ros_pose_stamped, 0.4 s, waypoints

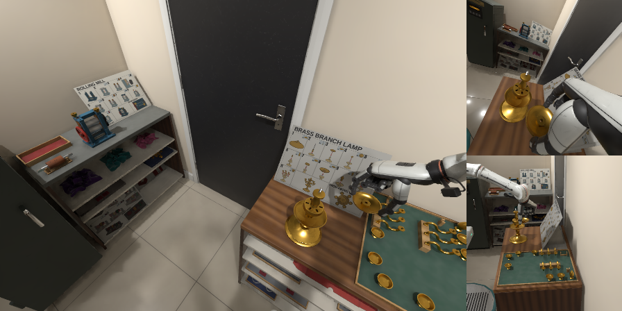R 599 36 1025, -15 9 -98, 40 92 2, 54, tips 21 14 176, 21 115 178, 9 65 89, -14 61 79, -31 60 72. Base. Camera 13 201 1591, 63 40 -67, 53 -85 0
pose: {position: {x: 0.5985, y: 0.0362, z: 1.0246}, orientation: {x: -0.201, y: -0.976, z: -0.027, w: 0.083}}
gripper: {position: 0.0543}
thumb: {thumb_x: 0.0212, thumb_y: 0.0140, thumb_z: 0.1764}
index: {index_x: 0.0212, index_y: 0.1147, index_z: 0.1778}
middle: {middle_x: 0.0090, middle_y: 0.0645, middle_z: 0.0889}
ring: {ring_x: -0.0142, ring_y: 0.0610, ring_z: 0.0794}
little: {little_x: -0.0311, little_y: 0.0595, little_z: 0.0721}
base: {forward: 0.0000, left: 0.0000, turn_left: 0.000}

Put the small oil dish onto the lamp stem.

pose: {position: {x: 0.5910, y: 0.1671, z: 1.0878}, orientation: {x: -0.167, y: -0.982, z: -0.029, w: 0.084}}
gripper: {position: 0.0382}
thumb: {thumb_x: 0.0215, thumb_y: 0.0281, thumb_z: 0.1758}
index: {index_x: 0.0223, index_y: 0.1006, index_z: 0.1767}
middle: {middle_x: 0.0090, middle_y: 0.0645, middle_z: 0.0888}
ring: {ring_x: -0.0144, ring_y: 0.0615, ring_z: 0.0791}
little: {little_x: -0.0305, little_y: 0.0595, little_z: 0.0721}
